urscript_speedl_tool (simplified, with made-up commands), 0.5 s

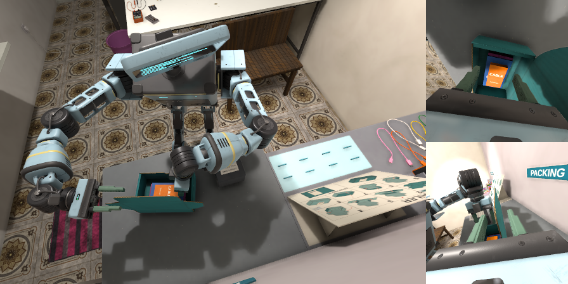R -315 605 146, 99 11 1, 1 2 -100, 45. L -150 739 234, -21 98 -1, -1 -1 -100, 73. Base. Camera 862, -4 87 49, 100 4 0

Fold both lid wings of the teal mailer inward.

right: speedl(in_tool([0.000, 0.000, 0.005, 0.00, 0.00, 0.00]), a=5)
right: rq_move(234)
left: speedl(in_tool([0.130, 0.070, -0.131, 0.00, -0.22, -0.01]), a=5)
left: rq_move(172)
set_base([0.000, 0.000, 0.000])
